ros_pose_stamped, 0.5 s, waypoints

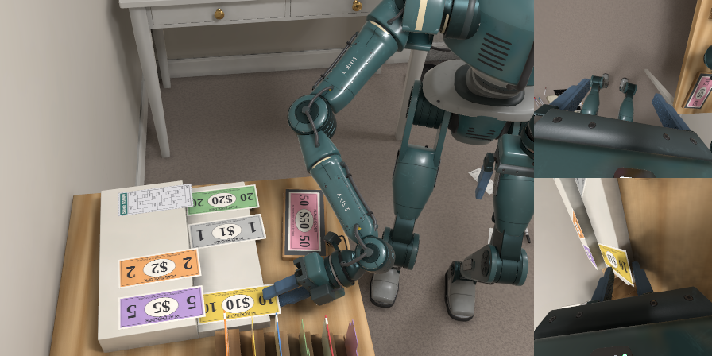R 577 -409 815, 28 -82 -50, -17 47 -87, 33. L 416 -17 1017, 0 0 -100, 0 -100 0, 110. Base. Camera 1140 -305 1809, -65 -13 -75, -20 98 0
right_pose: {position: {x: 0.5768, y: -0.4086, z: 0.8154}, orientation: {x: -0.147, y: 0.853, z: -0.494, w: 0.081}}
right_gripper: {position: 0.0326}
left_pose: {position: {x: 0.4163, y: -0.0168, z: 1.0175}, orientation: {x: 1.000, y: 0.000, z: 0.000, w: 0.000}}
left_gripper: {position: 0.1100}
base: {forward: 0.0000, left: 0.0000, turn_left: 0.000}

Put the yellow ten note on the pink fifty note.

right_pose: {position: {x: 0.5782, y: -0.4112, z: 0.8152}, orientation: {x: -0.147, y: 0.853, z: -0.493, w: 0.082}}
right_gripper: {position: 0.0000}
left_pose: {position: {x: 0.4162, y: -0.0168, z: 1.0176}, orientation: {x: 1.000, y: 0.000, z: 0.000, w: 0.000}}
base: {forward: -0.0001, left: -0.0001, turn_left: 0.000}
